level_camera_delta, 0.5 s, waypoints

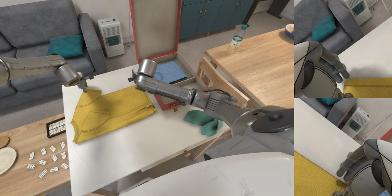R -54 644 585, 0 100 0, -39 0 92, 28, tips 15 29 134, 25 72 136, 6 72 135, -11 73 132. L -365 644 547, 0 100 0, 39 0 -92, 28, tips 15 -29 134, 25 -73 136, 7 -73 136, -11 -73 131. Base. Head -24 53. Camera 682, 0 80 59, 100 0 0

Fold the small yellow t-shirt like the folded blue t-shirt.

R500521500500500500499t500500500m500501500r500499500 L500518501500500500501t500500500i500500500
